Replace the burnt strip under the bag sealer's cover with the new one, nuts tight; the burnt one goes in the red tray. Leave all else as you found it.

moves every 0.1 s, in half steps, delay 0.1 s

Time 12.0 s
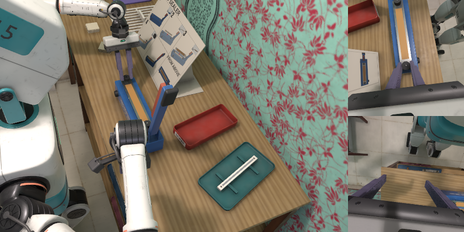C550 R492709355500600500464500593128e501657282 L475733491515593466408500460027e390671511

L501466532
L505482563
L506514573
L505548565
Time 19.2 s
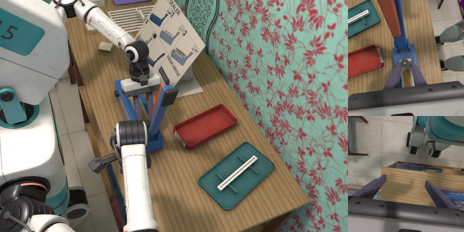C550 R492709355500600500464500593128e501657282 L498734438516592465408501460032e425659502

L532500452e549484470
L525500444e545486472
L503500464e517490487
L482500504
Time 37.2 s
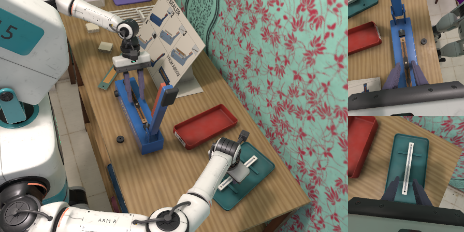C550 R574746393528593525568500427036e515670314 L487734464514593465408500461033e406663508

R502530500 L498520500
R500522500 L500510500
R500512500
R500506500
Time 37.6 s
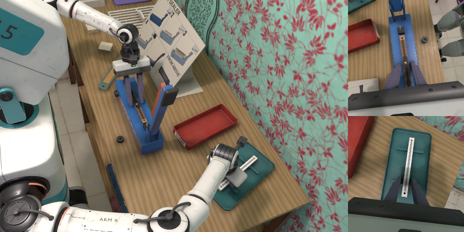C550 R574752393528593525567500426034e515673315 L487738464514593465408500461033e406665509

hold
hold
R500500500500500500466 L500500500500500500468
hold
hold
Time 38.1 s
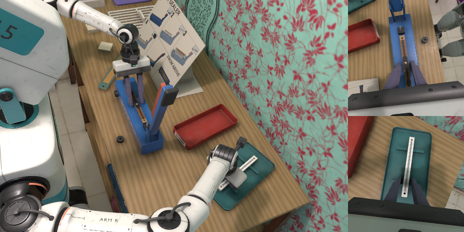C550 R574753393528593525567500426034e515673315 L487738464514593465408500461033e406665509

hold
hold
hold
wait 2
L500478500
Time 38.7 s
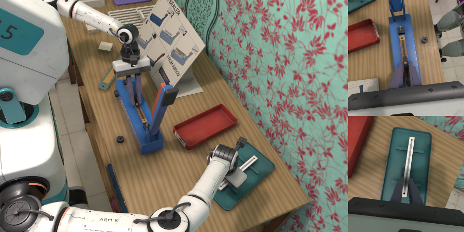C550 R574753393528593525567500426017e515673315 L487738464514593465408500461017e406665509

L504454500500496500500
L528444496500482500500
L553450490500466500500
L575470488500452500500e544462480
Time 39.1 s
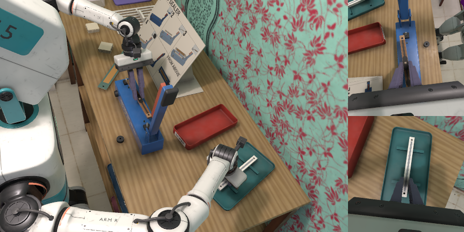C550 R574753393528593525567500426017e515673315 L491729463518593467412499452017e407662508

L589490487500444498500
L595498488500440498500
L595500488500438498500
L595500488502440498500
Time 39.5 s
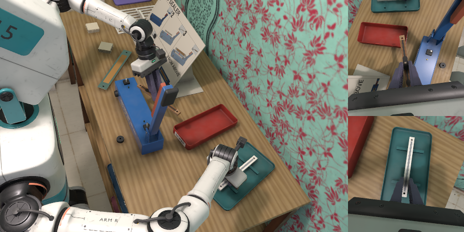C550 R574753393528593525567500426017e515673315 L511726460529593477440499420017e419654503

L593500488502440498500
L593502488500438498500e580470434
L595502488500438498500
L595500490500440498500
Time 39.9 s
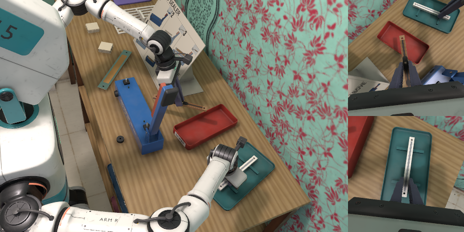C550 R574753393528593525567500426017e515673315 L531726457536593493483499401017e436648490

L593504490502440498500
L587516489502444498500
L577534488502452498500e573548422
L548558496502468498500e548554454
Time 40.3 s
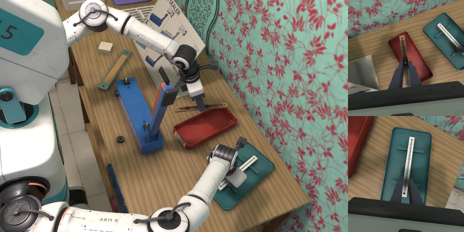C550 R574753393528593525567500426017e515673315 L551729455535593509526500403017e454649472

L520570500500486498500
L506554502
L500530502
L498512500
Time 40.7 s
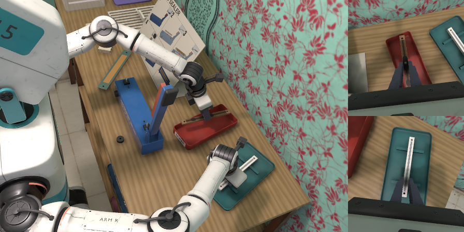C550 R574753393528593525567500426017e515673315 L556741454535593513536500407017e462659465

hold
hold
L510512497500494500500
L521526494500490500500
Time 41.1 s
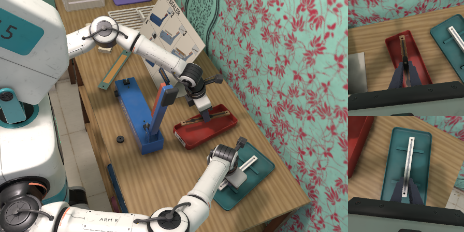C550 R574753393528593525567500426017e515673315 L556742454535593513536500407017e462660465

L519540494502492500500
L510548497502494498500e513540491
L504542498
L502528500
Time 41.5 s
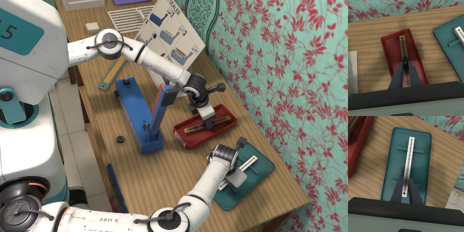C550 R574753393528593525567500426017e515673315 L559751453534593516542500409017e466667461

L502518500
L500512500
hold
L500502500
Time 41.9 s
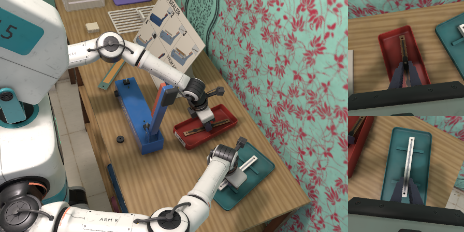C550 R574753393528593525567500426017e515673315 L559755453534593516542500409017e466670461

L500502500
L500502500500500500500
L500502500500500500512
hold
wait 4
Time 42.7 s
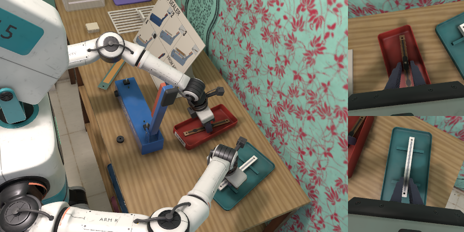C550 R574753393528593525567500426017e515673315 L559755453534593516542500409029e466670461

R500496500 L500496500
R500478500 L500478500
R500456500 L500452500
R500430500 L500422500
R496412502500496500500 L500404500
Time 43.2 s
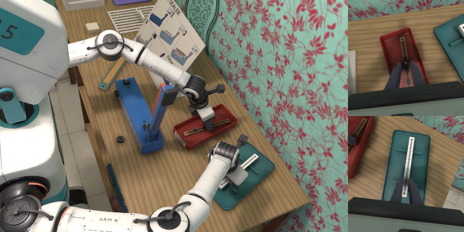C550 R574748393528593525567500426017e515671315 L559750453534593516542500409029e466668461

R483408507500484500500 L498396500500504500500
R469418513500472500500 L492398497500510502509
R452448520500458500500 L479414488500528502500
R442478525500448500500 L467438481500546500500
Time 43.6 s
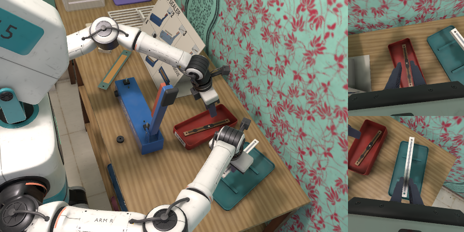C550 R570729395525593528575500434017e513664312 L558728453535593515538500408029e463657462

R438494527500444500500 L460468479500556500500
R436500527500444502500 L458490476498558500500
R437502529500444502500 L458500476498560502500
R435502529500444500500 L458502476500562502500
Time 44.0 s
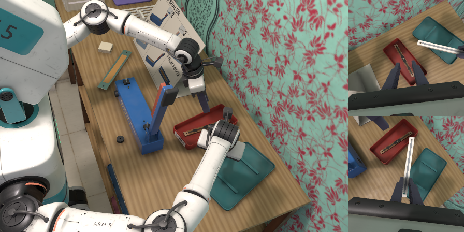C550 R557726400512593536596499470017e513665310 L550719448538592500500500400038e454652474

R436500527500444500500e503506514 L456502474500562502500
R438500525500444502500e502504520 L456502474500560502500
R446500524500450502500 L456502476498560502500
R454500518500460500500 L456502476498560500500
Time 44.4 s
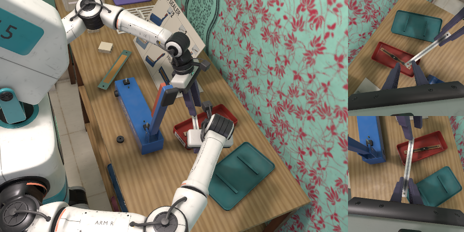C550 R543726406495593537599500514017e514666314 L540719443533593484454501411038e449655483

R469500511500472500500 L456500476500562500500e491512515
R483500507502484500500 L456500476500560502500
R494500503 L462500479500554502500
L467500481500546500500
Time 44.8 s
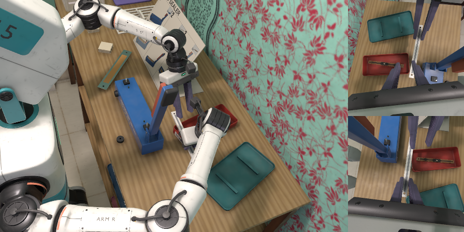C550 R535726409487593535593500536017e514668317 L531719437522593470419500441038e446658487

L477500488500532500500
L487500493500516502500
L496500496500506502500
L500502500500502500500
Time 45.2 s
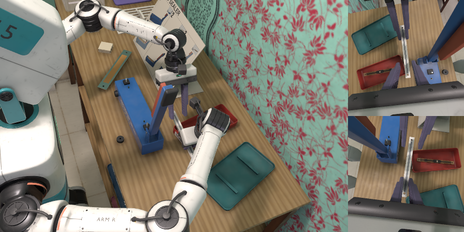C550 R535726410487593535593500536017e514668317 L525719435514593465407500463038e447660487

hold
L500500500
L500502500500500500496
L500512500
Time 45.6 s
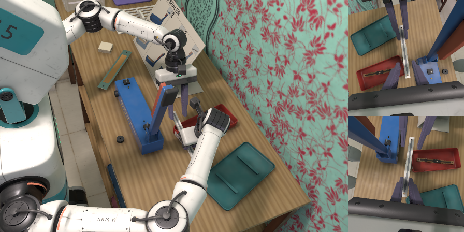C550 R535726410487593535593500536017e514668317 L525719435514593465407500464038e447661487

L502524500
L502528500
L500524500500502500500
L500518500
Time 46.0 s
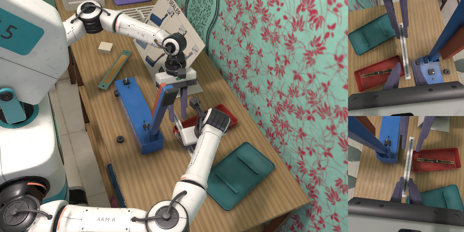C550 R535726410487593535593500536017e514668317 L526723435513593465407500464034e447663487

L500512500
L500506500
hold
L500500500500500500466
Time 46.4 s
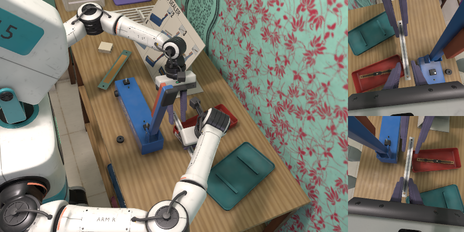C550 R535726410487593535593500536017e514668317 L526726435513593465406500465034e448664488

hold
hold
hold
hold
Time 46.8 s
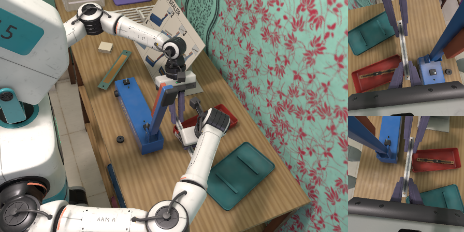C550 R535726410487593535593500536017e514668317 L526726435513593465406500465017e448664488

hold
hold
hold
R500500500500498500512
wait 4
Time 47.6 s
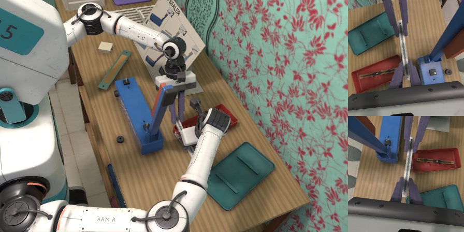C550 R535726410487593535593500536023e515668317 L526726435513593465407500464017e448664488

hold
R500488500
R500470500
R508462481
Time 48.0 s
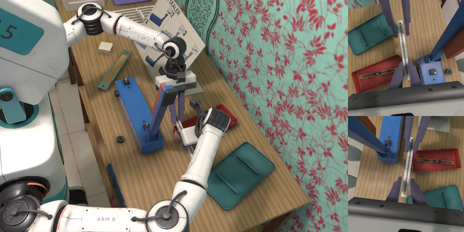C550 R535726410487593535593500537029e514667317 L526726435513593465406500465017e448664488

R520470448
R531482422 L495500512
R534494410 L487500533500498500500
R533498414 L475500560
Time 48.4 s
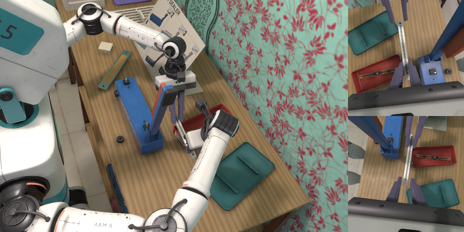C550 R539719399487593535593499536029e513666310 L525726435513593465406500465017e447664488

R528500426 L463498583500496500500
R520502448 L454500593e436502547
R513502469 L446500594500498500500e432500545
R505500484 L437500587500498502500
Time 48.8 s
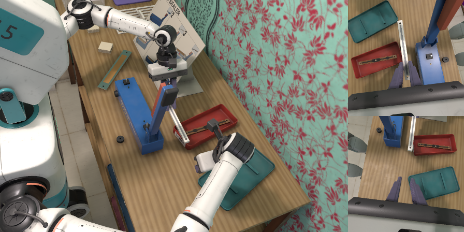C550 R545719384487592536593499537029e511668299 L518726452515593465407501462017e436665497

L425500578500498502500
L414500565
L404498548500498502500
L405502534
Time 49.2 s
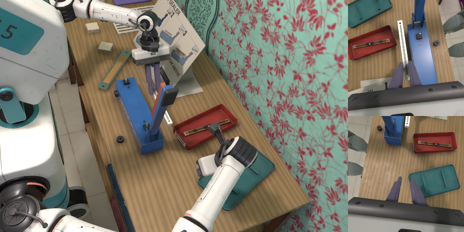C550 R546719382487593535593500537029e511668298 L501726469515593466408501461017e418667507

L413508527
L436512519
L467514509
L488514503
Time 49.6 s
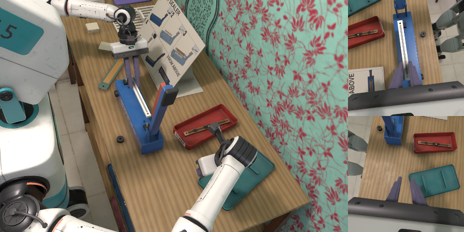C550 R546719382487593535593500537029e511667298 L483728476515593466408500460017e399671511

L496508502500500500500
L500500500
hold
hold
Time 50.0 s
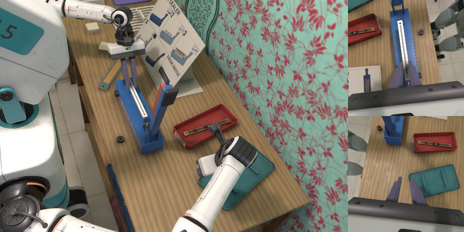C550 R546719382487593535593500536029e511667298 L481730476515593466408500460017e397672511

hold
L500514502
L500528502
L500528500
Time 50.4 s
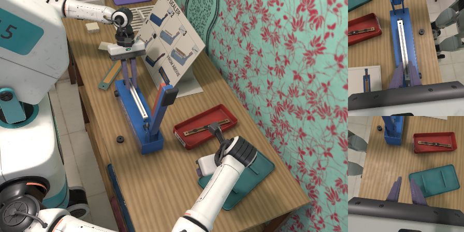C550 R546719382487593535593500537029e511667298 L482732476515593466408500460017e397672511

L500518500
hold
L500502500
hold
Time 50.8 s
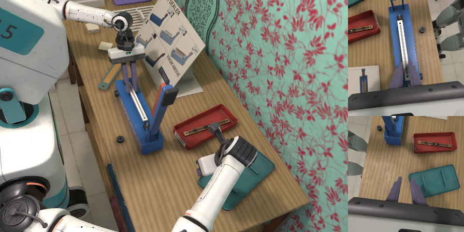C550 R546719382487593535593500537029e511667298 L482735476515593466408500460017e397673511

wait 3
L500500498
L500504498
L500510500
L500512500
L500510500e498498500
